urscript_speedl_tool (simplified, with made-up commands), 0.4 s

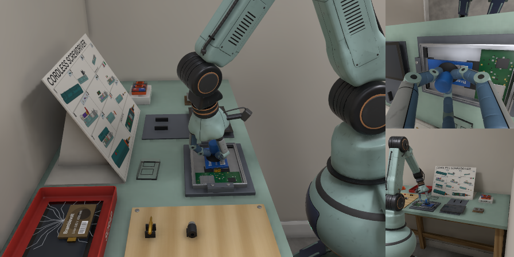R 52 488 838, 16 93 32, -44 36 -83, 19, tips 0 -24 147, 13 3 140, -14 3 142. Base. Camera 526, 0 45 89, 100 0 0

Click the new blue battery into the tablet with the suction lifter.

speedl(in_tool([0.001, 0.002, 0.005, 0.01, -0.01, 0.00]), a=5)
rq_move(209)
set_thumb([0.000, 0.000, 0.000])
set_index([0.000, 0.000, 0.000])
set_middle([0.000, 0.000, 0.000])
set_base([0.000, 0.000, 0.000])
